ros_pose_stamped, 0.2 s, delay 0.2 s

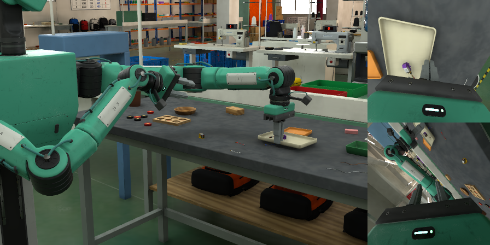R 419 386 200, 17 95 -26, -53 -14 -83, 36. L 632 598 25, 0 -1 -100, -6 -100 1, 2. Camera 1403 -721 458, -65 72 -24, 74 67 -1
right_pose: {position: {x: 0.4191, y: 0.3861, z: 0.1998}, orientation: {x: -0.746, y: 0.273, z: 0.106, w: 0.598}}
right_gripper: {position: 0.0363}
left_pose: {position: {x: 0.6316, y: 0.5983, z: 0.0246}, orientation: {x: 0.999, y: -0.031, z: 0.001, w: 0.004}}
left_gripper: {position: 0.0022}

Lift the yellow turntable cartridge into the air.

right_pose: {position: {x: 0.4190, y: 0.3858, z: 0.2000}, orientation: {x: -0.747, y: 0.272, z: 0.106, w: 0.598}}
left_pose: {position: {x: 0.5774, y: 0.6009, z: 0.0425}, orientation: {x: 1.000, y: -0.031, z: 0.002, w: 0.004}}
left_gripper: {position: 0.0000}
